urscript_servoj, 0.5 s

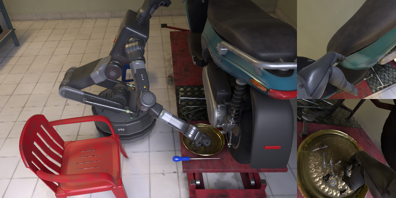R joints 45 56 -29 53 -72 45 107, 545 -528 323, 0 0 -100, 86 51 0, 0, tips 18 37 106, 19 52 107, 6 45 64, -10 42 57, -21 41 52. L joints 162 7 -66 75 89 -116 69, 504 -17 1048, 0 0 -100, -100 0 0, 96, tips 15 12 123, 21 -106 124, 4 -106 125, -13 -107 122, -28 -104 102. Torso joints 16. Camera 291 -1604 1585, -4 77 -63, 100 2 -4
servoj([0.7819, 0.9827, -0.5134, 0.9250, -1.2556, 0.7785, 1.8620]) # right
rq_move(255) # right
set_thumb([0.018, 0.037, 0.106]) # right
set_index([0.019, 0.052, 0.107]) # right
set_middle([0.006, 0.045, 0.064]) # right
set_ring([-0.010, 0.042, 0.057]) # right
set_little([-0.021, 0.041, 0.052]) # right
servoj([2.8241, 0.1268, -1.1435, 1.3082, 1.5545, -2.0210, 1.1996]) # left
rq_move(0) # left
set_thumb([0.015, 0.012, 0.123]) # left
set_index([0.021, -0.106, 0.124]) # left
set_middle([0.004, -0.106, 0.125]) # left
set_ring([-0.013, -0.107, 0.122]) # left
set_little([-0.028, -0.104, 0.102]) # left
set_torso([0.016])

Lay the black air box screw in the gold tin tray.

servoj([0.7898, 0.9654, -0.5130, 0.8962, -1.2536, 0.7814, 1.8386]) # right
set_thumb([0.018, 0.040, 0.105]) # right
set_index([0.020, 0.050, 0.106]) # right
set_middle([0.006, 0.044, 0.065]) # right
set_little([-0.021, 0.040, 0.053]) # right
